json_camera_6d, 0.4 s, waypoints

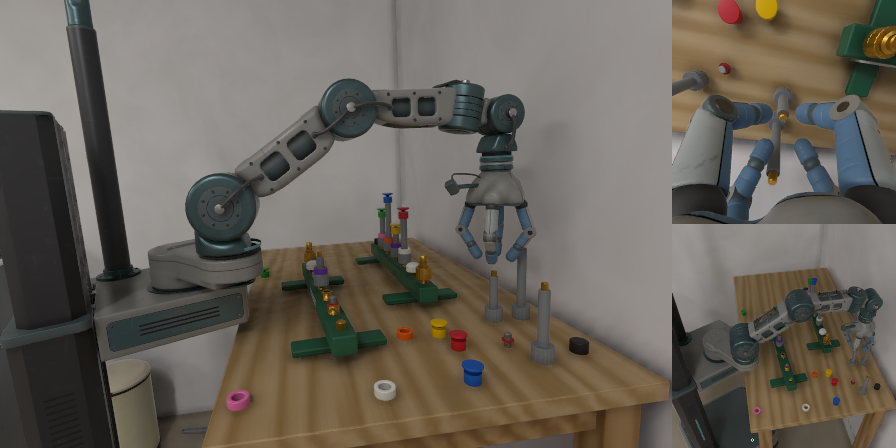R 313 55 738, 4 99 16, 49 -16 86, 42, tips 0 -30 157, 30 0 157, 0 30 158, -31 0 158. Base. Camera 1150, -6 -99 -16
{"arm": {"position": [0.313, 0.055, 0.738], "rotation": [-0.870, -0.042, 0.491, 0.491, -0.164, 0.856], "gripper": 0.042, "thumb": [0.000, -0.030, 0.157], "index": [0.030, 0.000, 0.157], "middle": [0.000, 0.030, 0.158], "ring": [-0.031, 0.000, 0.158]}, "base": [0.000, 0.000, 0.000]}

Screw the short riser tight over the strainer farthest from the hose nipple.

{"arm": {"position": [0.318, 0.121, 0.747], "rotation": [-0.871, -0.024, 0.491, 0.488, -0.162, 0.858], "gripper": 0.042, "thumb": [0.000, -0.031, 0.157], "index": [0.031, 0.000, 0.157], "middle": [0.000, 0.031, 0.158], "ring": [-0.031, 0.000, 0.158]}, "base": [0.000, 0.000, 0.000]}
